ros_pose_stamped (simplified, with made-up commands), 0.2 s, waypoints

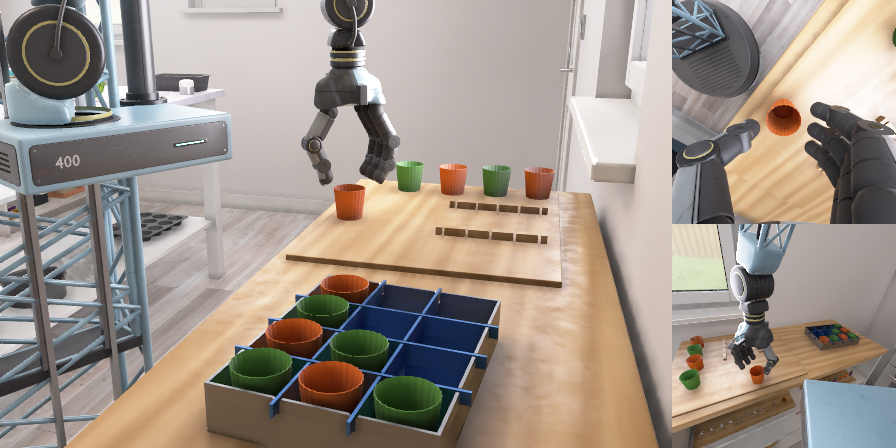R 305 385 97, 1 2 -100, 40 92 2, 64, tips 0 -45 176, 30 43 178, 0 43 179, -30 43 178. Camera 1111 -466 356, -67 68 -29, 71 70 0
pose: {position: {x: 0.3047, y: 0.3852, z: 0.0970}, orientation: {x: 0.204, y: 0.979, z: 0.011, w: 0.001}}
gripper: {position: 0.0645}
thumb: {thumb_x: 0.0000, thumb_y: -0.0449, thumb_z: 0.1756}
index: {index_x: 0.0303, index_y: 0.0429, index_z: 0.1782}
middle: {middle_x: 0.0000, middle_y: 0.0428, middle_z: 0.1785}
ring: {ring_x: -0.0303, ring_y: 0.0426, ring_z: 0.1778}

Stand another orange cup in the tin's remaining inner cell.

pose: {position: {x: 0.3039, y: 0.3846, z: 0.0808}, orientation: {x: 0.204, y: 0.979, z: 0.012, w: 0.001}}
gripper: {position: 0.0595}
thumb: {thumb_x: 0.0000, thumb_y: -0.0414, thumb_z: 0.1756}
index: {index_x: 0.0303, index_y: 0.0394, index_z: 0.1782}
middle: {middle_x: 0.0000, middle_y: 0.0388, middle_z: 0.1785}
ring: {ring_x: -0.0303, ring_y: 0.0391, ring_z: 0.1778}
